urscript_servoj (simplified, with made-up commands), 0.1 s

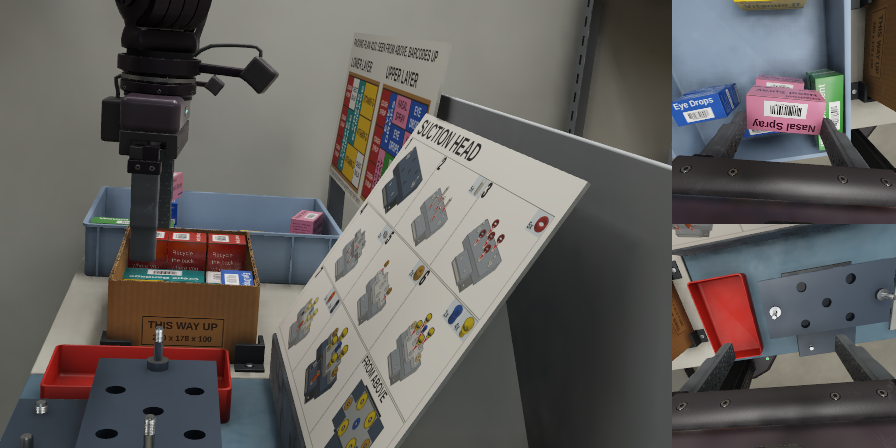R joints 110 73 -117 113 -80 2 129, 407 -347 221, 0 0 -100, 0 -100 0, 110. L joints 98 79 -118 125 -72 -11 -57, 340 321 158, 1 0 -100, -19 -98 0, 80. Torso joints 827. Base. Camera 491 -1118 409, 10 97 -22, 99 -8 9
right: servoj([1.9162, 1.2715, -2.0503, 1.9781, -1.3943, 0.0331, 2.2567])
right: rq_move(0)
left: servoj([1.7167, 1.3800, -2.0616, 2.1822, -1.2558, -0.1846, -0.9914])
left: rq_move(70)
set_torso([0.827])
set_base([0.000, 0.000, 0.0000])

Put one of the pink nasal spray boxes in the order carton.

right: servoj([1.9140, 1.2677, -2.0510, 1.9725, -1.3921, 0.0342, 2.2547])
left: servoj([1.7133, 1.2198, -2.0132, 2.1728, -1.2891, -0.1376, -0.7998])
left: rq_move(82)
set_base([0.000, 0.000, -0.0001])
